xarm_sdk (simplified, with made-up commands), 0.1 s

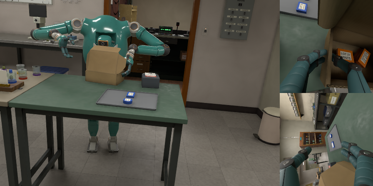R 568 -217 1057, 75 58 -31, -19 -26 -95, 78, tips 0 -48 146, 12 47 147, -12 47 147. L 466 124 883, 61 -36 -70, -31 -93 21, 6, tips 0 15 145, 12 -6 146, -12 -10 146. Base. Camera 2216 6 1334, -94 14 -32, 12 99 7
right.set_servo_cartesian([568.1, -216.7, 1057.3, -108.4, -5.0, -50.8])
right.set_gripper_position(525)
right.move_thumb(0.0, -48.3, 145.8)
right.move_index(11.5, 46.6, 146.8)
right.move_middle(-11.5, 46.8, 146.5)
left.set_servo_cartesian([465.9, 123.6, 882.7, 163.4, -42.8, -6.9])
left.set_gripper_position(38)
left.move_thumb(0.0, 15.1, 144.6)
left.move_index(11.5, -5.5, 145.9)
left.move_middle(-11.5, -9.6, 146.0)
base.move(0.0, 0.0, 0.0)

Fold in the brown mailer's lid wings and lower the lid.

right.set_servo_cartesian([570.1, -221.5, 1060.3, -108.7, -2.1, -52.8])
right.set_gripper_position(527)
right.move_thumb(0.0, -48.3, 145.9)
right.move_index(11.5, 47.2, 146.8)
right.move_middle(-11.5, 47.2, 146.5)
left.set_servo_cartesian([475.2, 123.0, 882.7, 163.3, -43.2, -1.8])
left.set_gripper_position(0)
left.move_thumb(0.0, 5.5, 140.3)
left.move_index(11.5, 1.2, 142.0)
left.move_middle(-11.5, -1.4, 142.7)
base.move(0.1, 0.1, 0.0)
